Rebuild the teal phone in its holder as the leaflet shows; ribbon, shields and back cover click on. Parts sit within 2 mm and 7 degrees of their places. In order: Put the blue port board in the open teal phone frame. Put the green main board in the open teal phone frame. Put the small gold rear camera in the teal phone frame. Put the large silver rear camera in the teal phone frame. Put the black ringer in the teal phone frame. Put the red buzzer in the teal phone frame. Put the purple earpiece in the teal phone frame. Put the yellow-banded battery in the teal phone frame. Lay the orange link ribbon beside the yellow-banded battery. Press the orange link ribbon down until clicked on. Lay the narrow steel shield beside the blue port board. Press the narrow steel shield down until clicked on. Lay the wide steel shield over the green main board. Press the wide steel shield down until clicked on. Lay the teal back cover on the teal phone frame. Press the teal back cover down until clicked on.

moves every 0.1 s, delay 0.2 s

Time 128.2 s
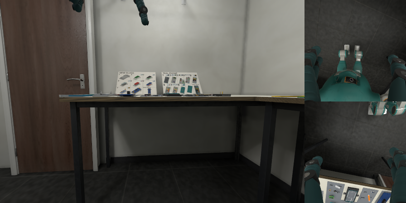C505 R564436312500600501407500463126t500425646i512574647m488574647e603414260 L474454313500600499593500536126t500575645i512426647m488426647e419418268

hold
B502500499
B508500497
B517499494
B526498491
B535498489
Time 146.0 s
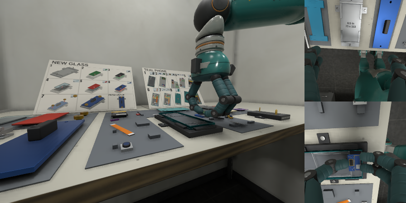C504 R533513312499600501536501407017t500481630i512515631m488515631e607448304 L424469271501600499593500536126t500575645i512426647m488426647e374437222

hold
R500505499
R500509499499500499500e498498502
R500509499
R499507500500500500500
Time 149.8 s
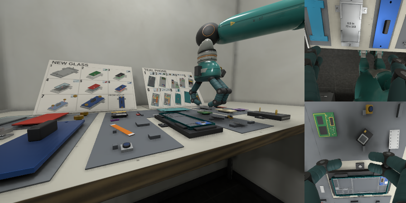C504 R547510341500600499536499407046t500468630i512531631m488530631e610449301 L424469271501600499593500536126t500575645i512426647m488426647e374437222

R513502527
R509503519
R504502509
R501501503
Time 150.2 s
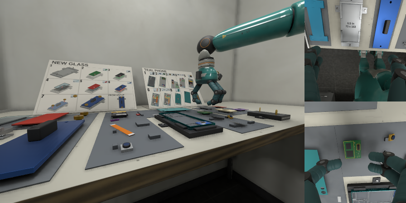C504 R554511355500600499536499407046t500468630i512531631m488531631e608451304 L424469271501600499593500536126t500575645i512426647m488426647e374437222

hold
hold
R500510499e500497499
R501520499
R501521499500499500500
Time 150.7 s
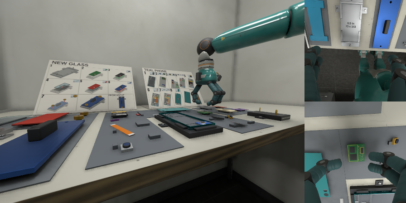C504 R555512357500600500536500407046t500468630i512531631m488531631e608451305 L424469271501600499593500536126t500575645i512426647m488426647e374437222

R500517499
R500510499
hold
R500500500
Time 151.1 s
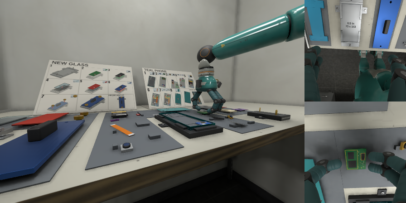C504 R555520357500600500537500407046t500468630i512531631m488531631e608452305 L424469271501600499593500536126t500575645i512426647m488426647e374437222

Rt500503500i500496500m500495500
Rt500510500i500495500
Ri500495500m500495500
Rt500505500i500495500m500495500
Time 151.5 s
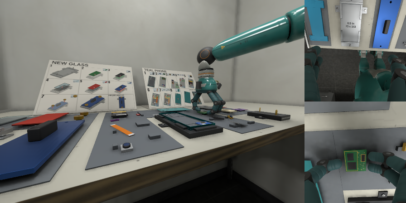C504 R555520357500600500537500407043t500469630i512529631m488529631e608452305 L424469271501600499593500536126t500575645i512426647m488426647e374437222

Rt500497499i500499499m500499499
Rt500500498i500497499m500497499
R500500500
R500495500t500503499i500497499m500497499
R500489500m500497499
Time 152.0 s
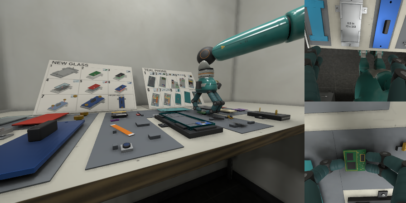C504 R555520357500600500537500407034t500473629i512525630m488525630e608452305 L424469271501600499593500536126t500575645i512426647m488426647e374437222

R500485501t500503499i500497499m500497499
R500484500t500504499
R500489500i500497499m500496499
Rt500505498i500496499
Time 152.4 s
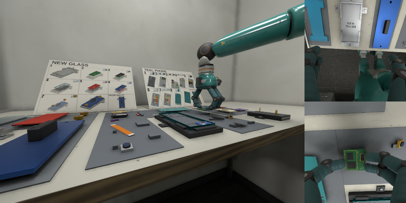C504 R555516357500600500537500407032t500474629i512524630m488524630e608451305 L424469271501600499593500536126t500575645i512426647m488426647e374437222

Rt500506498i500495499m500495499
Rt500507497m500494498
R499500499i500494498
R493497496
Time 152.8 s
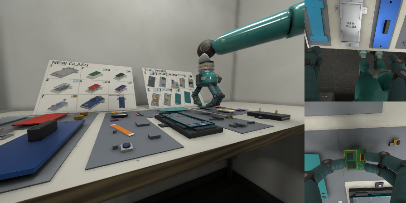C504 R555514357500600500537500407032t500474630i512524630m488524631e608451304 L424469271501600499593500536126t500575645i512426647m488426647e374437222

R484495491
R473495485
R463497480
R455499476500501500500
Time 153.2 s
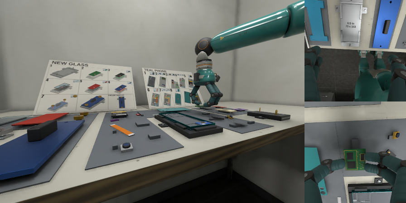C504 R550512354500600500537500407032t500474630i512524630m488524631e607451305 L424469271501600499593500536126t500575645i512426647m488426647e374437222

R451500473e477495516
R454501474
R461503478
R472506484
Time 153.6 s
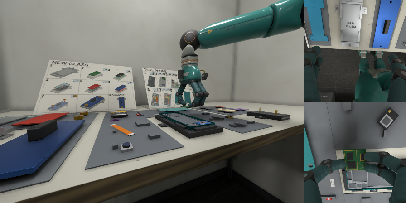C504 R531512343500600500536500407032t500474630i512524630m488524631e600449311 L424469271500600499593500536126t500575645i512426647m488426647e374437222

R482507490 L500500500
R492504495
hold
R500500500
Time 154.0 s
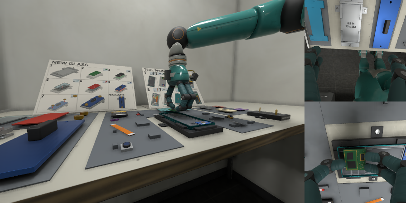C504 R520514337500600500536500407032t500474630i512524630m488524631e592449316 L424469271501600499593500536126t500575645i512426647m488426647e374437222

hold
R500501501
R500505501
R500508500
R500509500
R501508500
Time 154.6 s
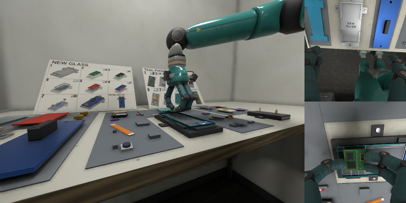C504 R520515337500600500536500407032t500474630i512524630m488524631e591450316 L424469271501600499593500536126t500575645i512426647m488426647e374437222

hold
hold
R500501500t500506498i500496499m500495499
Rt500502499i500499499m500498499
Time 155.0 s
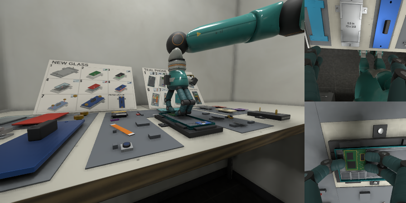C504 R520518337500600500536500407032t500474629i512524630m488524631e591451316 L424469271501600499593500536126t500575645i512426647m488426647e374437222

Rt500499500i500501500m500501500
Rt500497500i500502500m500502500
Rt500496500i500504500m500504500
hold
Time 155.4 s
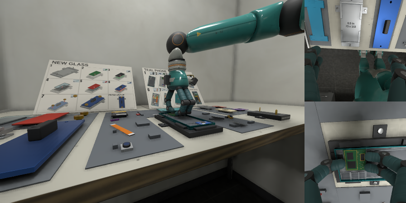C504 R520518337500600500536500407032t500474629i512524631m488524631e591451317 L424469271501600499593500536126t500575645i512426647m488426647e374437222

Rt500496501
hold
Rt500496501
R500497501
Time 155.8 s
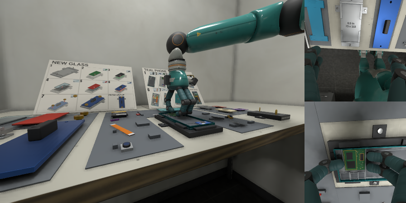C504 R520518337500600500536500407039t500472629i512528631m488528631e591451317 L424469271501600499593500536126t500575645i512426647m488426647e374437222

R500493501
R500490501t500499501m500501500
R500489500t500501500
Rt500502500
hold
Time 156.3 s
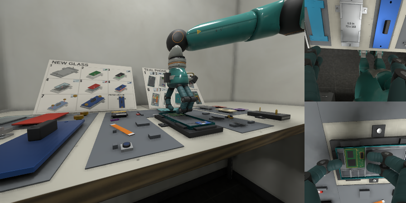C504 R520515337500600500536500407042t500468630i512528631m488528631e591450316 L424469271501600499593500536126t500575645i512426647m488426647e374437222

R500500500
hold
R501499500t500505500i500496500m500495500
R507496500i500495500
R515493500499498499500t500505500m500495500
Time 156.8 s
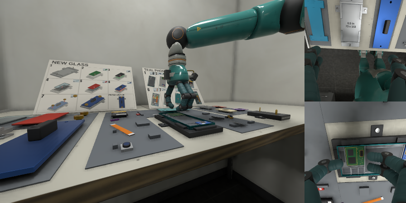C504 R520514337500600500536500407041t500470630i512528631m488529631e591449316 L424469271501600499593500536126t500575645i512426647m488426647e374437222

R526494500498496499500t500505497i500495498m500495498
R537496501497495499500t500501500i500499500m500499500
R547498502496493498500t500503498i500495498m500495498
R553499502495490497500t500510496i500490497m500490496
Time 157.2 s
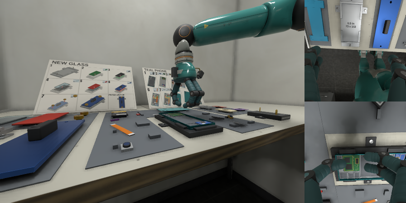C504 R529511337501600498540498408028t500477628i512522630m488522630e596449313 L424469271501600499593500536126t500575645i512426647m488426647e374437222

R557500501494489497500t500499501i500501501m500501501
R555500501494490497500m500504502
R549501501496491497500
R540502501497493497500
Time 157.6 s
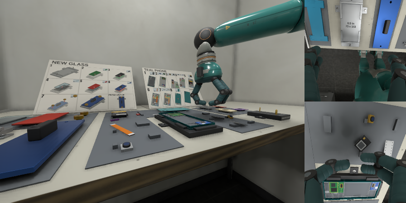C504 R551511338505599491552490415020t500481628i512518629m488518629e609450303 L424469271501600499593500536126t500575645i512426647m488426647e374437222

R529502501498496498500
R520503501499498499500
R510503500
hold
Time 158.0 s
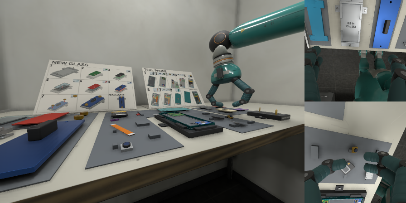C504 R567512338509599487558485420029t500476630i512522631m488523631e616450295 L424469271501600499593500536126t500575645i512426647m488426647e374437222

hold
hold
hold
R500504500500506500500
R500509499500513500500
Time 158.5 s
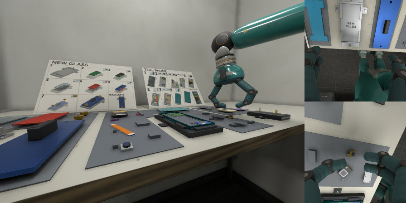C504 R569512338509599488559484421029t500476630i512522631m488523631e617451294 L424469271501600499593500536126t500575645i512426647m488426647e374437222

R500512498500517500500
R500512499500517500500
R500511499500511500500
R500509499500504500500
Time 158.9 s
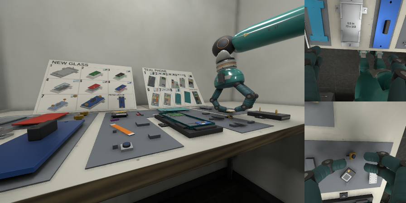C504 R569516338507599486543484411029t500476630i512522631m488523631e617451294 L424469271501600499593500536126t500575645i512426647m488426647e374437222

R501505497500501500500
R503502494
R504500492
R503500492
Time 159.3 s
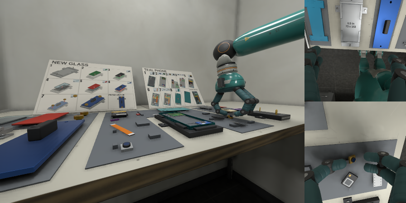C504 R569519337506599485536484408029t500476630i512522631m488523631e618451293 L424469271501600499593500536126t500575645i512426647m488426647e374437222

R502500495
R501499498t500502500
R500495500500501500500t500506499i500497499m500497499
R499490501501505500500t500510496i500494497m500493497
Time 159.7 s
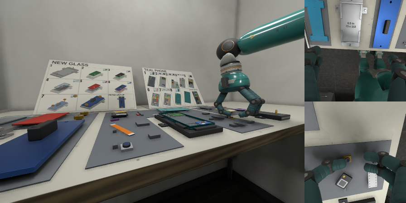C504 R570519334506599486536484408030t500476630i512522631m488523631e619451291 L424469271501600499593500536126t500575645i512426647m488426647e374437222

R500490502503515501500t500501500i500498500m500498500
R500492502505525501500t500502499i500497499m500497499
R499493502507534500500t500496502i500501502m500502502
R498494503508539500500i500501501m500501501
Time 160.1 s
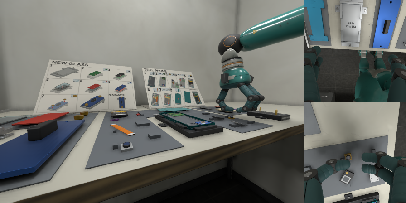C504 R570516335503599488522488403020t500482628i512519629m488519630e620451289 L424469271501600499593500536126t500575645i512426647m488426647e374437222

R498495504508536499500
R498497504506527499500
R498498503503515500500
R500499501501506500500
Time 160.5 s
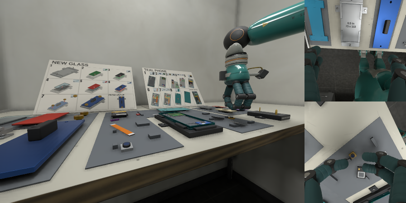C504 R569513336500600498471499404023t500479629i512520630m488520631e622450285 L424469271501600499593500536126t500575645i512426647m488426647e374437222

hold
R500500500
R500502501
R500510501500501500500
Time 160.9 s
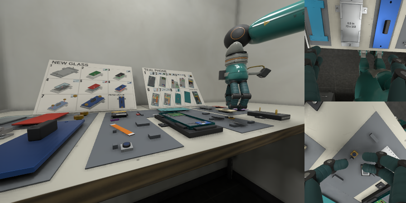C504 R569513337500600500462500407023t500479629i512520630m488520631e623449285 L424469271501600499593500536126t500575645i512426647m488426647e374437222

R500519502500502500500
R500521502
R500517501500501500500
R500509500
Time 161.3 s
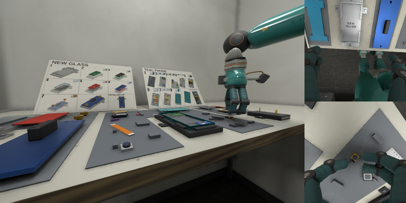C504 R569518337500600500461500408023t500479629i512520630m488520631e622450286 L424469271501600499593500536126t500575645i512426647m488426647e374437222

R500503500
hold
Rt500506500i500495500m500495500
hold
Ri500495500m500495500
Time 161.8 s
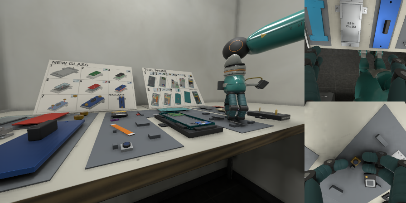C504 R569522338500600500460500408023t500479629i512520630m488520631e622450286 L424469271501600499593500536126t500575645i512426647m488426647e374437222

Rt500503500i500495500m500495500
Rt500502500i500495500m500496500
Rt500502500
Rt500499500i500499500m500499500
